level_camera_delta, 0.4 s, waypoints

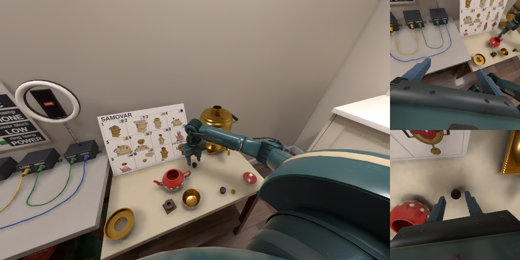R -5 520 451, 0 100 0, 86 0 52, 46. L -492 253 21, 11 70 71, 99 0 -16, 110. Base. Camera 569, 0 58 81, 100 0 0

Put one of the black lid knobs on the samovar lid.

R502522499 L500500500
